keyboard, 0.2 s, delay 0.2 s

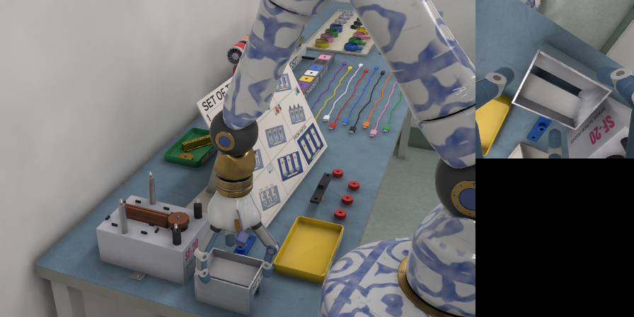R -5 637 775, 0 100 0, -92 0 38, 103, tips 0 -58 147, 52 30 147, -53 30 147. Base. Camera 714, 0 49 87, 100 0 0

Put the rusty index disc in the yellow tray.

> a1 r17 w1 x7 thumb 0 6 0 index -4 -3 0 middle 4 -2 0
